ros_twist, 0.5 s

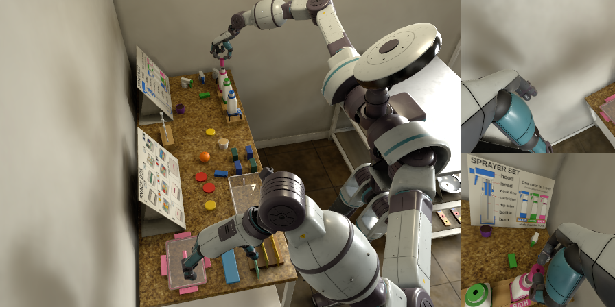R 403 -967 239, 1 17 -98, 82 -57 -9, 9, tips 24 36 134, 27 75 136, 9 56 79. L 664 447 632, 0 0 -100, -100 0 0, 119, tips 21 14 152, 30 -130 154, 6 -130 154. Base. Camera 707 831 1398, -12 -67 -73, -98 21 -3

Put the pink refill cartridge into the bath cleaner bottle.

right_twist: {linear: {x: -0.001, y: -0.001, z: -0.012}, angular: {x: -0.01, y: 0.00, z: -0.05}}
right_gripper: {position: 0.000}
right_thumb: {thumb_x: 0.000, thumb_y: 0.000, thumb_z: 0.000}
right_index: {index_x: 0.000, index_y: 0.000, index_z: 0.000}
right_middle: {middle_x: 0.000, middle_y: 0.000, middle_z: 0.000}
left_twist: {linear: {x: 0.000, y: 0.000, z: 0.000}, angular: {x: 0.00, y: 0.00, z: 0.00}}
left_gripper: {position: 0.119}
left_thumb: {thumb_x: 0.000, thumb_y: 0.000, thumb_z: 0.000}
left_index: {index_x: 0.000, index_y: 0.000, index_z: 0.000}
left_middle: {middle_x: 0.000, middle_y: 0.000, middle_z: 0.000}
cmd_vel: {linear: {x: 0.000, y: 0.000}, angular: {z: 0.000}}
